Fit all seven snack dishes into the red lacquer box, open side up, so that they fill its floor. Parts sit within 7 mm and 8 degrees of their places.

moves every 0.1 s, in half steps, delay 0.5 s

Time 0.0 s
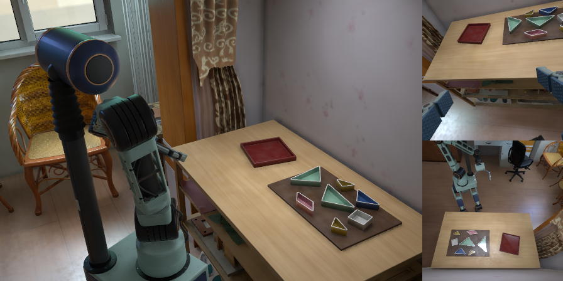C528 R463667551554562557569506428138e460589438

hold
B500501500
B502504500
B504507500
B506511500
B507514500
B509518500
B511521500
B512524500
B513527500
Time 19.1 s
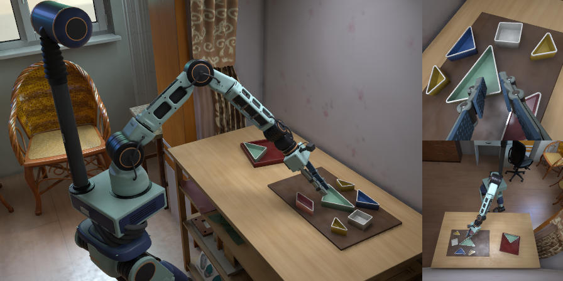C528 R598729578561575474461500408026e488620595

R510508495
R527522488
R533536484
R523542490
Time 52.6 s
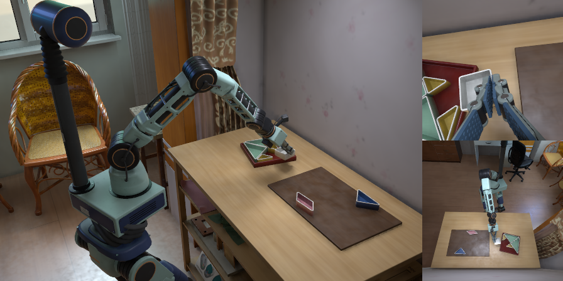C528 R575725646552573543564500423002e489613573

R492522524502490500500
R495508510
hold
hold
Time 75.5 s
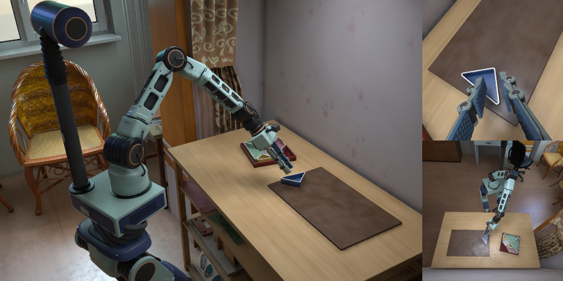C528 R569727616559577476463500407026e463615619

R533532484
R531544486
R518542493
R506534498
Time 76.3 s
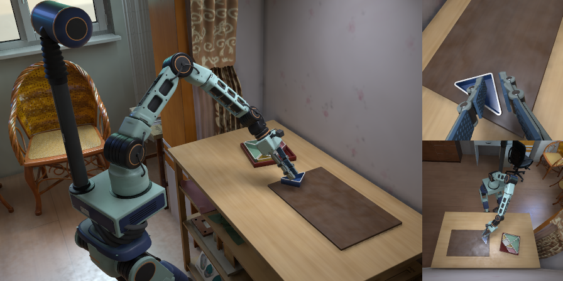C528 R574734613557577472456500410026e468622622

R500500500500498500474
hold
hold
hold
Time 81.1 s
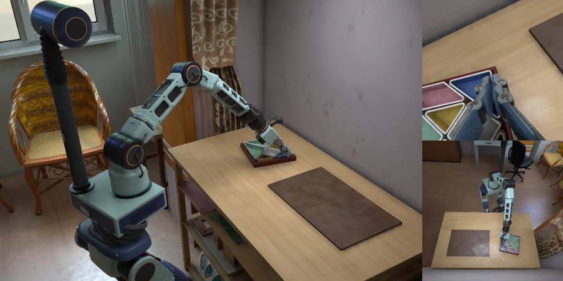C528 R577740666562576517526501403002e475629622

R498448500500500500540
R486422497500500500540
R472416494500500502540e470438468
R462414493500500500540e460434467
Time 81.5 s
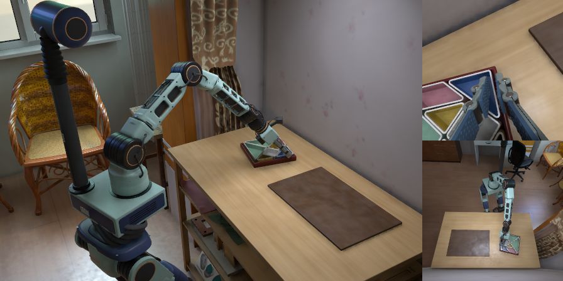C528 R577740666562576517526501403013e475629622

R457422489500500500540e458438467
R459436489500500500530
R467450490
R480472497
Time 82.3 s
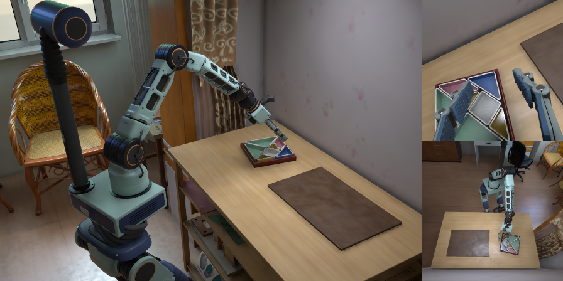C528 R566712663562576518526501403075e465609611

hold
hold
R500498500
hold
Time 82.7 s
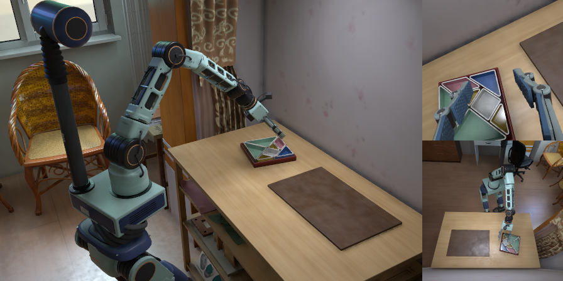C528 R565710663562576517526501403075e462606609

hold
hold
hold
hold
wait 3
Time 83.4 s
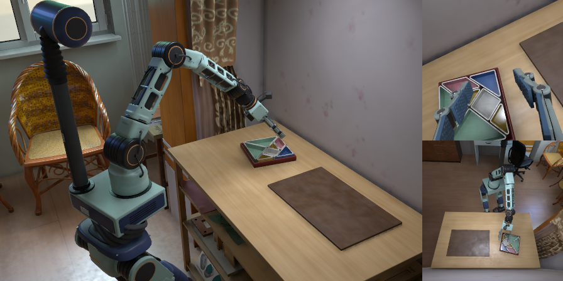C528 R565710663562576517526501403075e462606609

hold
hold
hold
hold
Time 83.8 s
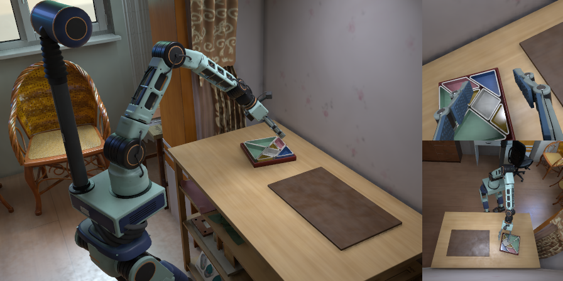C528 R565710663562576517526501403075e462606609

hold
hold
hold
hold
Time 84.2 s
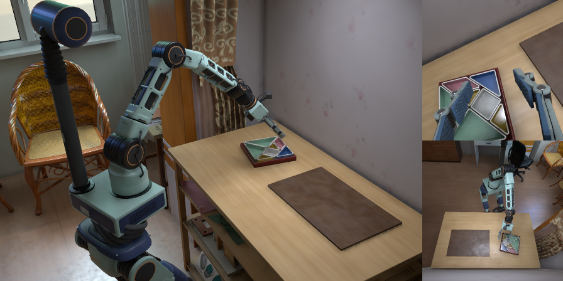C528 R565710663562576517526501403075e462606609

done
